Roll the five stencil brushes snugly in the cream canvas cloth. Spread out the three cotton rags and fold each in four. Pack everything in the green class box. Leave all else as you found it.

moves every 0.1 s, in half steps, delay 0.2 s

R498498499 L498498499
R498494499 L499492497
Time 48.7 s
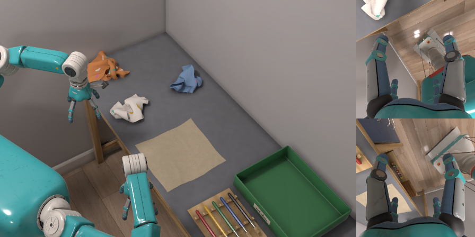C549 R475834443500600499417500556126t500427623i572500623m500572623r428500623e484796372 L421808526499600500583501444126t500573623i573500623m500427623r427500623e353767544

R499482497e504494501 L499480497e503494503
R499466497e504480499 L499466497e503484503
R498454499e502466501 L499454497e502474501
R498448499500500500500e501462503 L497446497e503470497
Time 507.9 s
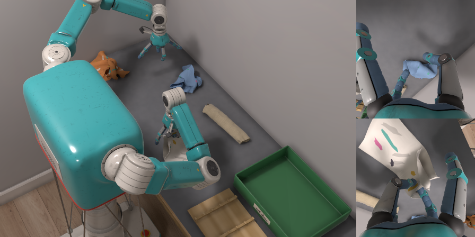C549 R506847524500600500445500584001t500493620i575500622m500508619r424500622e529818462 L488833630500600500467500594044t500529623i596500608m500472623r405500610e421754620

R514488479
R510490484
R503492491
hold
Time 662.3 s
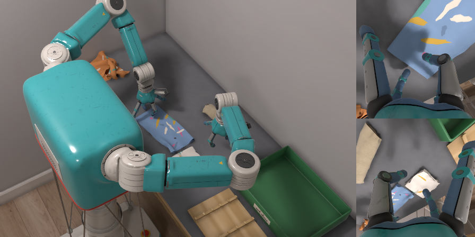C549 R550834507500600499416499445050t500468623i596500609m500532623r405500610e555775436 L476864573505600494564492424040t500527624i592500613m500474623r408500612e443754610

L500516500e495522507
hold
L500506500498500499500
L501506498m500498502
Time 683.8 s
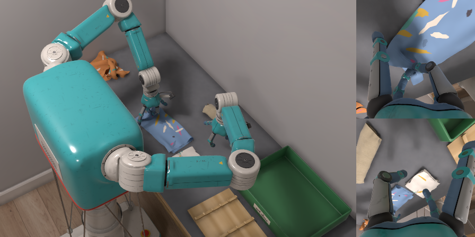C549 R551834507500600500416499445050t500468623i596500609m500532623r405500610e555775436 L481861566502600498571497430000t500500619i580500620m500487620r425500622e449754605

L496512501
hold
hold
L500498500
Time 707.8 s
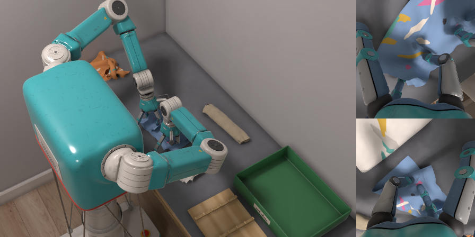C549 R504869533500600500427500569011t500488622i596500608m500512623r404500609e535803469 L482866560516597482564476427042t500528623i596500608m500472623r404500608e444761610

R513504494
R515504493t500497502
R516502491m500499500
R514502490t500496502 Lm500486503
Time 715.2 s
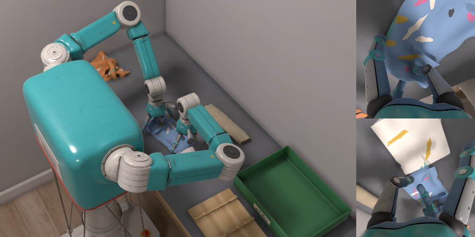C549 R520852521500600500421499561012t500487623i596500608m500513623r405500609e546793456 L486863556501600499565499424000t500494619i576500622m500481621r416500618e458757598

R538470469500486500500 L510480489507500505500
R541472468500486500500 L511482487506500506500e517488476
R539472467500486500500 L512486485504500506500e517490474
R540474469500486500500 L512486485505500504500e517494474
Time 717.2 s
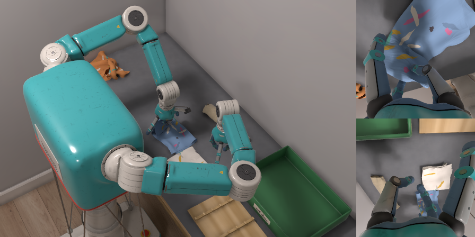C549 R551835499500600500404500528012t500487623i596500608m500513623r405500609e554778428 L493855548490599511565515425000t500494619i576500622m500481621r416500618e466753585

Re501494498 Le483558532
Le483554526
L504498495505500504500e499534502
L511500487508500507500e520522473
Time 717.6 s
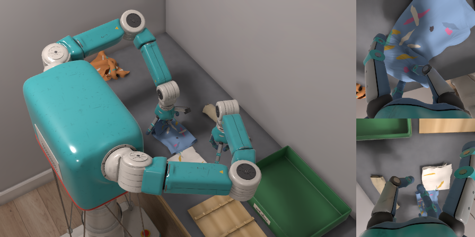C549 R551835499500600500404500528012t500487623i596500608m500513623r405500609e555778428 L493855548490599511565515425000t500494619i576500622m500481621r416500618e463765593

L516502478513500511500e533512452
L519502475514500513500
L519504475516500514500
L521506476516500514500
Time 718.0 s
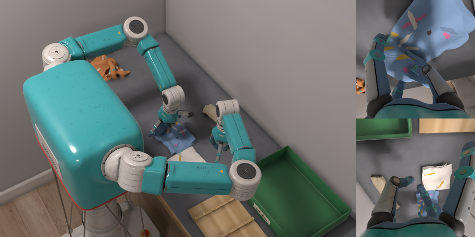C549 R551835499500600500404500528012t500487623i596500608m500513623r405500609e555777428 L496856546484597518563524427000t500494619i576500622m500481621r416500618e465770589

L520508477516502514500
L519512477516502514500
L518514479517500512500t500490493
L517516481517500512500
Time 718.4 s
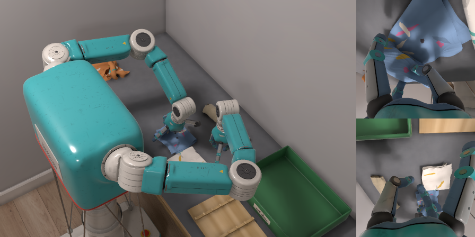C549 R551835499500600500404500528012t500487623i596500608m500513623r405500609e555777428 L501857541474592530559540430000t500494619i576500622m500481621r416500618e473774575

L515514482515500512500
L509512486512500508500e506534451
L505506493507500505500
L501500498
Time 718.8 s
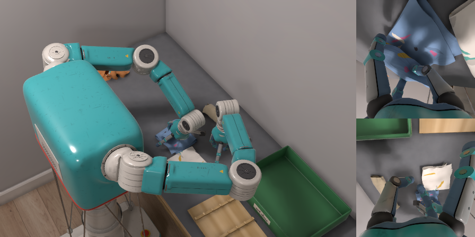C549 R551835499500600500404500528012t500487623i596500608m500513623r405500609e555777428 L504861537466585540555553436000t500494619i576500622m500480621r416500618e476780561

hold
hold
hold
L499496497498500499500
L499498497497500497500t500502499i505500498m500512494r496500497
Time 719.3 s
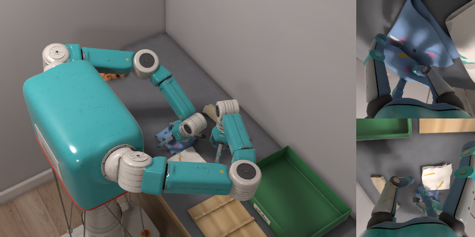C549 R551835499500600500404500528012t500487623i596500608m500513623r405500609e555777428 L505861537465584542555555437000t500494619i576500622m500480621r416500618e476782558

L501498498495500496500t500523505i512500494m500497500r491500493
L500498500493500495500t500535505i515500491m500486502r492500494
L499498497492500493500t500534503i512500492m500482503r493500494
L499498497492500493500t500521500i509500493m500487502
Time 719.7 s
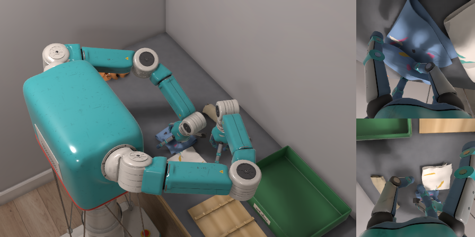C549 R551835499500600500404500528012t500487623i596500608m500513623r405500609e555777428 L505862536466585539555552435011t500506622i583500618m500482620r413500616e476782559

L501498498491500490500i507500494
L501498498491500490500r496500497
L501498498490500492500
L499498497492500493500
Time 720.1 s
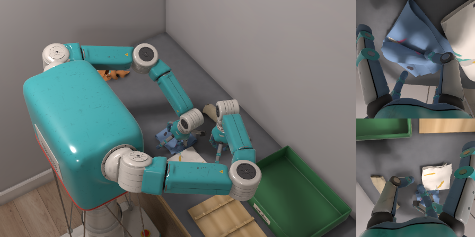C549 R551835499500600500404500528012t500487623i596500608m500513623r405500609e555777428 L505862536472590533558544432054t500533623i594500610m500466623r411500615e476781563

L499498497494500494500r497500497
L499498497494500494500r497500497
L500498500495500496500r497500497
L500498500496500499500
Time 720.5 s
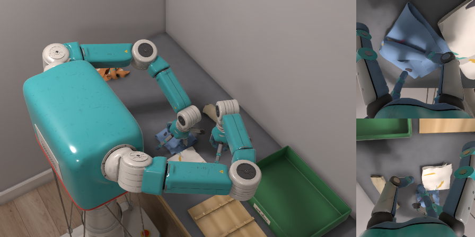C549 R551835499500600500404500528012t500487623i596500608m500513623r405500609e555777428 L505862536476593528560537429054t500534623i596500608m500466623r408500612e475780568

L499498497498500499500r497500497
hold
L498498499
hold
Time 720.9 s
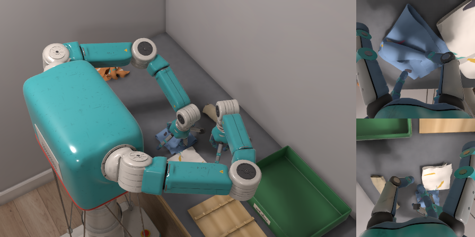C549 R551835499500600500404500528012t500487623i596500608m500513623r405500609e555777428 L506862535478594526561534428054t500534623i596500608m500466623r408500612e474779569

L498498499499500497500t500504500m500496500
L499492502492500493500t500508500m500492500
L499486504484500486500
L498484506479498482500
L498484506476500479500
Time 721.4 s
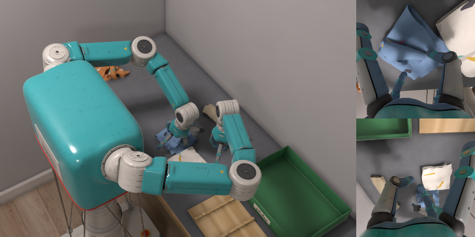C549 R551835499500600500404500528012t500487623i596500608m500513623r405500609e555777428 L506862536481596522562529427064t500539623i596500608m500461623r409500613e474779571

L500484506476500477500
L497484508476498479500
L497486508476496479500
L497488509474496476500
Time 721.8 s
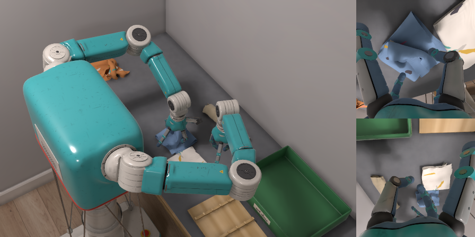C549 R551835499500600500404500528012t500487623i596500608m500513623r405500609e555777428 L506859537496600505565506424070t500542623i596500608m500458623r409500613e468776584

L494490511476496477500
L494490511476496479500
L494492511476496479500
L494496513476496477500
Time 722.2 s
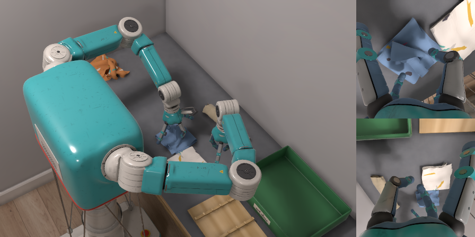C549 R551835499500600500404500528012t500487623i596500608m500513623r405500609e555777428 L506857538513598487566481427070t500542623i596500608m500458623r409500613e459777597

L497504509479496480500
L502510507484496486500
L503514503491498490500
L504514501
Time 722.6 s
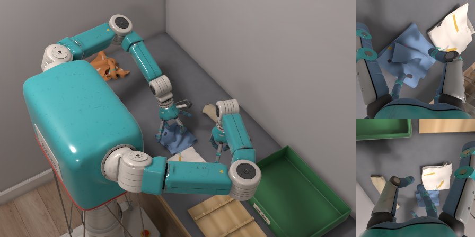C549 R551835500500600500404500528012t500487623i596500608m500513623r405500609e555777428 L505857540528592471564460434070t500542623i596500608m500458623r409500613e448781606

L503508499
L499502497
hold
L498498499
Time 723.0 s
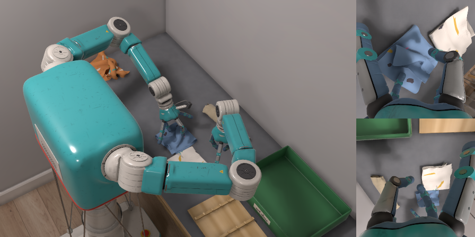C549 R551835499500600500404500528012t500487623i596500608m500513623r405500609e555777428 L506860540531590469563456436070t500542623i596500608m500458623r409500613e446785607

hold
L501496498
L508496496
L512498496
L515498494
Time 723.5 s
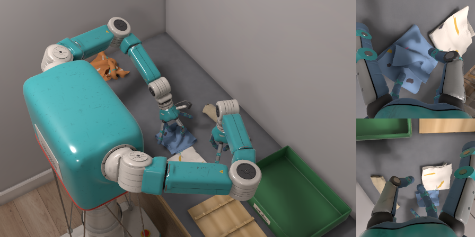C549 R551835499500600500404500528012t500487623i596500608m500513623r405500609e555777428 L507860540531590469563456436070t500542623i596500608m500458623r409500613e446785607

L515496494
L516496495
L517498493
L517498493
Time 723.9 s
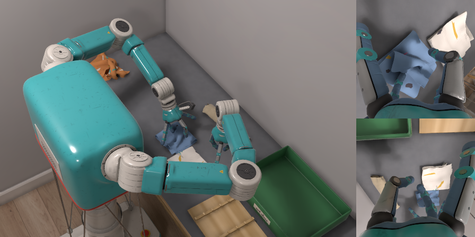C549 R551835499500600500404500528012t500487623i596500608m500513623r405500609e555777428 L510860539531590469563456436070t500542623i596500608m500458623r409500613e448785606

L517496493
L515496493
L515496493
L515496493
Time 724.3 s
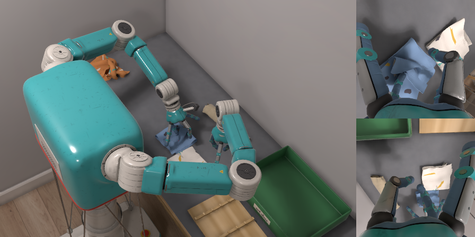C549 R551835499500600500404500528012t500487623i596500608m500513623r405500609e555777428 L514860538531590469563456436070t500542623i596500608m500458623r409500613e451785603

L515496493
L513494492
L513494492
L514496490
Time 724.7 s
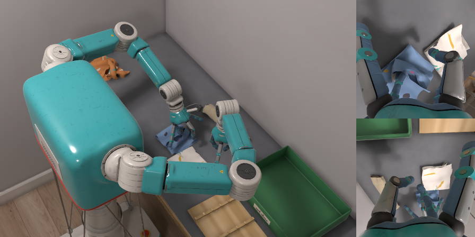C549 R551835499500600500404500528012t500487623i596500608m500513623r405500609e555777428 L517860537531590469563456436070t500542623i596500608m500458623r409500613e453786601

L514496490
L513494492
L511494493
L506496496
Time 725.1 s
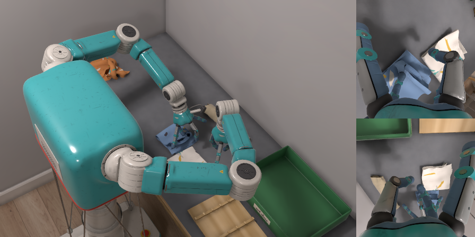C549 R551835499500600500404500528012t500487623i596500608m500513623r405500609e555777428 L521859534531590469563456436070t500542623i596500608m500458623r409500613e456786598

hold
hold
hold
hold
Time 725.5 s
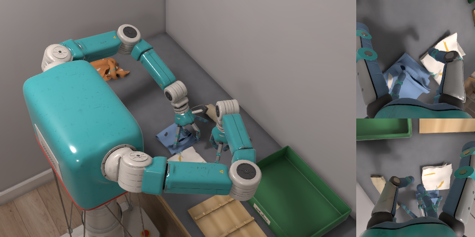C549 R551835499500600500404500528012t500487623i596500608m500513623r405500609e555777428 L522859534531590469563456436070t500542623i596500608m500458623r409500613e457786597

hold
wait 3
L504498495
L509498493
L511498491
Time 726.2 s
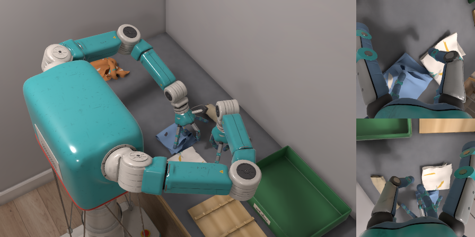C549 R551835499500600500404500528012t500487623i596500608m500513623r405500609e555777428 L522859534531590469563456436070t500542623i596500608m500458623r409500613e457786597

L511498491
L513498492
L511498491
L512498489
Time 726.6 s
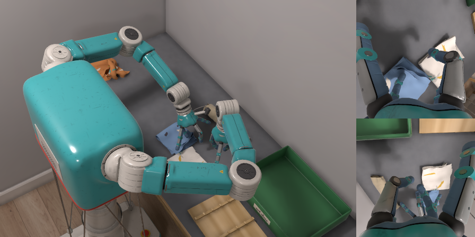C549 R551835499500600500404500528012t500487623i596500608m500513623r405500609e555777428 L525860532531590469563456436070t500542623i596500608m500458623r409500613e458786595

L511498491
L512498489
L512498489
L511498491
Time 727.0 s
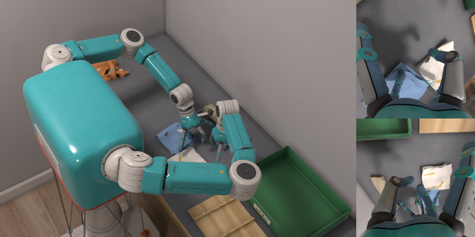C549 R551835499500600500404500528012t500487623i596500608m500513623r405500609e555777428 L528860531531590469563456436070t500542623i596500608m500458623r409500613e460787593

L511498491
L510498491
L510498491
hold
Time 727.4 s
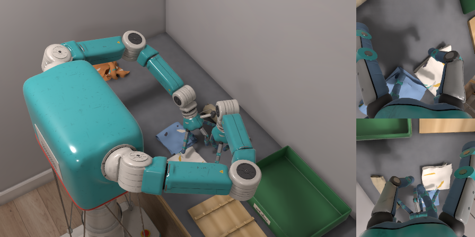C549 R551835499500600500404500528012t500487623i596500608m500513623r405500609e555777428 L531860529531590469563456436070t500542623i596500608m500458623r409500613e462788590

hold
hold
L499486502t500496500m500504500r495500496e501486503
L497474503t500488500m500512500
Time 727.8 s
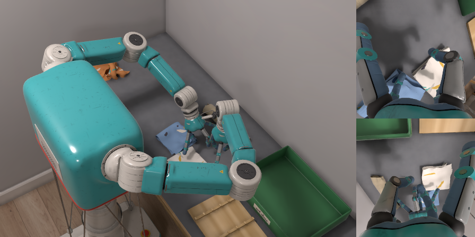C549 R551835499500600500404500528012t500487623i596500608m500513623r405500609e555777428 L532860528531590469563456436070t500542623i596500608m500458623r409500613e463788588

L494460506t500488500m500512500
L488452511501502503500t500488500m500512500
L479446524507504509500t500491500m500509500
L467444535513508513500t500495498i499500501m500508498
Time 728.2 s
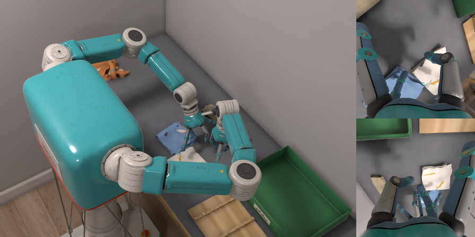C549 R551835499500600500404500528012t500487623i596500608m500513623r405500609e555777428 L531854529531590469563456436049t500531623i596500608m500468623r405500609e463784590

L458442543514512515500t500497500i501500500m500503500
L451444549515514518500t500497499i500500501m500504499
L448450552518516517500t500491497i496500503m500512495r502500502
L445456555519518513500t500499500i499500500m500502500r500500499
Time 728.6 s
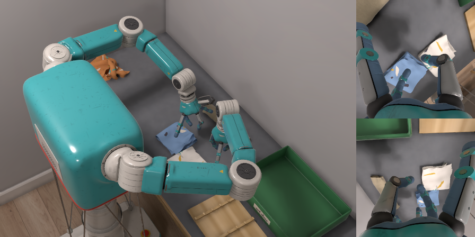C549 R551835499500600500404500528012t500487623i596500608m500513623r405500609e554777428 L523843537520595476562468428034t500524623i597500608m500476623r404500609e461774595

L442462556518518510500t500495498i498500501m500508497r501500501
L441466556518520510500t500503502i503500498m500496503r499500499
L446470553518520510500t500498500i501500500m500503500
L449472548516516508500t500503502i502500499m500495502
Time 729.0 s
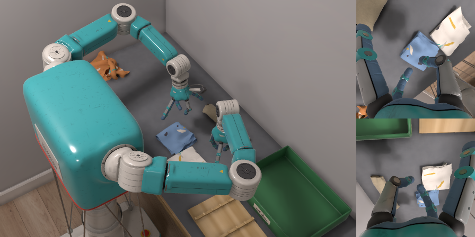C549 R551835499500600500404500528012t500487623i596500608m500513623r405500609e554777428 L511834550508599487554484417022t500518621i594500610m500483620r406500611e455765602

L458476541513514506500r497500498
L465480533511512506500
L475484523507508505500m500498501
L482488515506506502500t500501500r499500499
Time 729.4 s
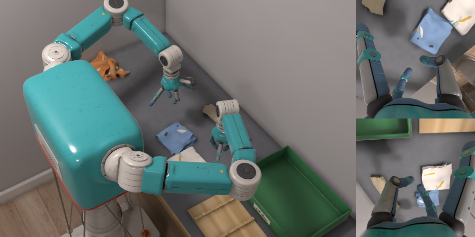C549 R551835499500600500404500528012t500487623i596500608m500513623r405500609e554777428 L501829560502600497544496410028t500521623i596500609m500480622r405500610e448758607

L489492507
L496496501
hold
hold
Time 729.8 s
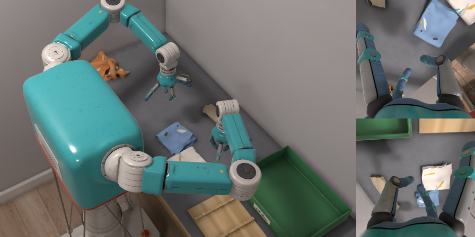C549 R551835499500600500404500528012t500487623i596500608m500513623r405500609e555777428 L498827563500600500541500409030t500522623i596500609m500478623r403500608e445756609

B500500505
B500500518
B500500537
R497496501 B500501552
L497498501 B500503559
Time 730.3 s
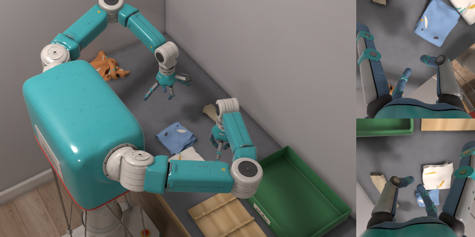C549 R551835503500600500403500525012t500487623i596500608m500513623r405500609e556777430 L496827565500600500544500410030t500522623i596500609m500478623r403500608e443756609

B500504559
R500498500 B500506551
B500509536
B500511517
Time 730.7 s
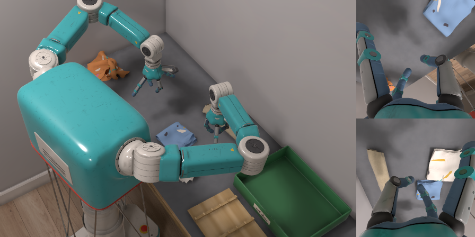C549 R546835522500600500400500508012t500487623i596500608m500513623r405500609e564777451 L482827573500600500558500419030t500522623i596500609m500478623r403500608e423756608

hold
R498496493 L499496496
hold
R500498500
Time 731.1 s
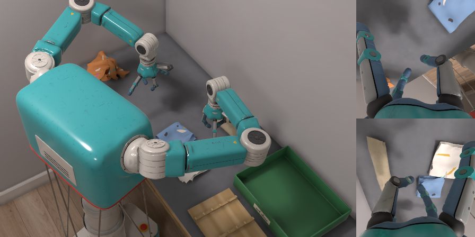C549 R545835526500600499400500504012t500487623i596500608m500513623r405500609e566777458 L478827575500600500562500422030t500522623i596500609m500478623r403500608e415756607

hold
hold
hold
hold
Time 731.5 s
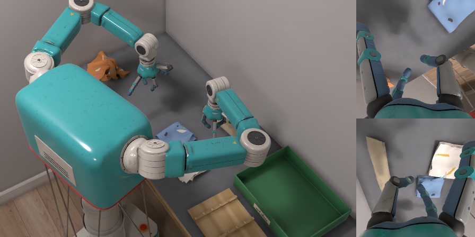C549 R545835526500600499400500504012t500487623i596500608m500513623r405500609e566777458 L478827575500600500562500422030t500522623i596500609m500478623r403500608e415756606

hold
L492498506500504500500 B500500500
L480500514500510500500
L467500522500516500500
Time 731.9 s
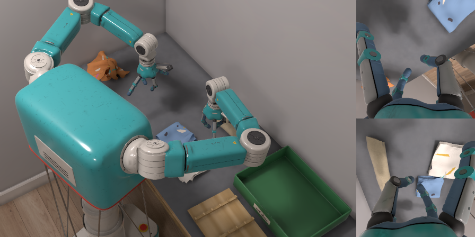C549 R544835526500600499400500504012t500487623i596500608m500513623r405500609e565777458 L477827575500600500562500421030t500522623i596500609m500478623r403500608e415756606

L464502530500520500500
L457504538500524500500
R499498497 L450504542502526501500
R498496495 L445504542502528501500
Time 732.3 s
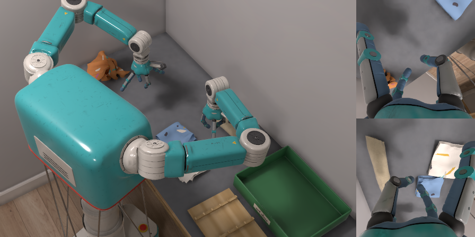C549 R544835527500600499400500503012t500487623i596500608m500513623r405500609e565777458 L471828580500600500552500414030t500522623i596500609m500478623r403500608e408756608

L444504544500530500500
L446504547500530500500
L444504546502528501500
L444506544502528501500e441492499
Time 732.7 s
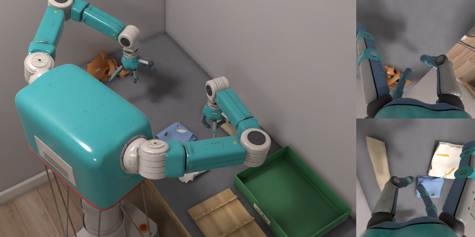C549 R544835526500600499400500503012t500487623i596500608m500513623r405500609e566777458 L459829590500600500532500405030t500522623i596500609m500478623r403500608e394756611

L445510542500530500500
L446514541500530500500
L444518540500528500500
R498496499 L445520538502528501500
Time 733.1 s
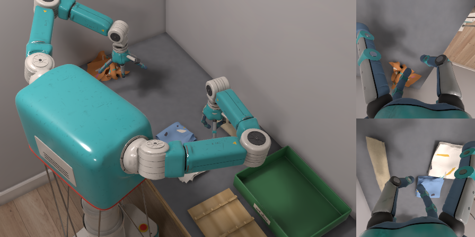C549 R545835526500600499400500504012t500487623i596500608m500513623r405500609e566777458 L448832600500600500511500401030t500522623i596500609m500478623r403500608e381756611

L443522537502530501500
R497498501 L443522537500530500500
L445522538500528500500
L445522536502528501500
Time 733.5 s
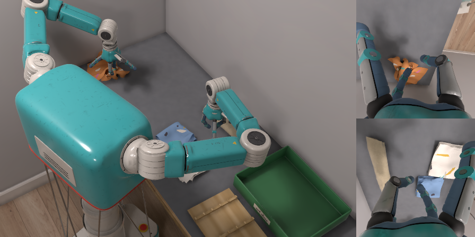C549 R544835526500600500400500504012t500487623i596500608m500513623r405500609e566777458 L436837608500600500489500401030t500522623i596500609m500478623r403500608e370757610

L448520535502528501500
L453518532500524500500
L461516527500520500500
L472510520500516500500
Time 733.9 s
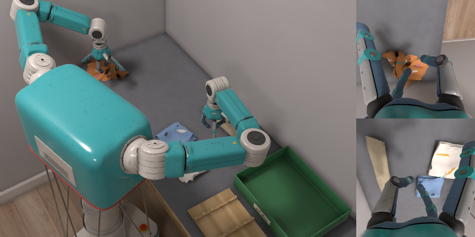C549 R544835526500600500400500504012t500487623i596500608m500513623r405500609e566777458 L423842617500600500467500406030t500522623i596500609m500478623r403500608e359758606

L481506512500510500500
L490502505
hold
hold
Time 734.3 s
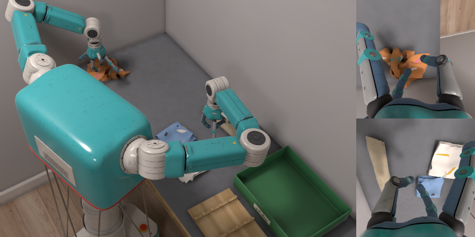C549 R544835526500600500400500504012t500487623i596500608m500513623r405500609e565777458 L419845620500600500459500409030t500522623i596500609m500478623r403500608e356758606

hold
hold
hold
L501496498
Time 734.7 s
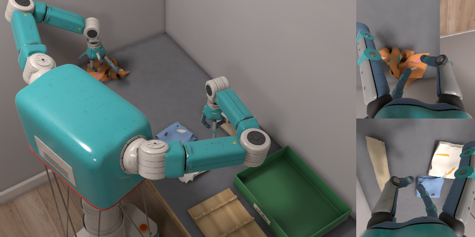C549 R544835526500600500400500504012t500487623i596500608m500513623r405500609e566777458 L419845620500600500460500409030t500522623i596500609m500478623r403500608e356758605

hold
hold
hold
Le508484501
